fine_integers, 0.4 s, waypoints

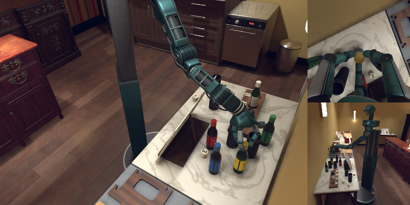R 297 -584 174, 7 -35 -93, -97 18 -14, 28, tips 0 -22 152, 19 11 152, -20 11 152. Base. Camera -140 -1142 946, 10 76 -64, 98 -19 -7
29691,-58380,17438,18454,-22757,4838,2822,0,-2196,15230,1932,1115,15230,-1988,1148,15214,0,0,0

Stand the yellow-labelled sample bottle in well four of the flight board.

29687,-58373,17442,18454,-22759,4838,617,0,-889,14797,448,267,14591,-563,360,14675,-6,0,1
